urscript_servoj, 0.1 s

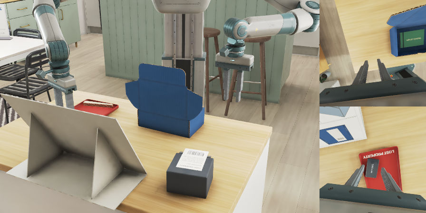R joints 76 46 -106 77 85 -63 72, 646 -386 72, -1 0 -100, -61 -79 1, 64. L joints 58 45 -73 108 66 -90 39, 553 243 142, 0 0 -100, -35 -94 0, 34. Torso joints 884. Base. Camera 1872 182 674, -90 -15 -40, -15 99 -2
servoj([1.3189, 0.7993, -1.8422, 1.3497, 1.4850, -1.0975, 1.2493]) # right
rq_move(127) # right
servoj([1.0091, 0.7781, -1.2766, 1.8776, 1.1583, -1.5782, 0.6859]) # left
rq_move(187) # left
set_torso([0.884])
set_base([0.000, 0.000, 0.0000])

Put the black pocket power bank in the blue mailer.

servoj([1.2624, 0.7567, -1.8648, 1.2692, 1.4842, -1.0249, 1.2254]) # right
servoj([1.0109, 0.7792, -1.2756, 1.8805, 1.1605, -1.5805, 0.6873]) # left
set_torso([0.883])
set_base([0.000, 0.000, -0.0003])
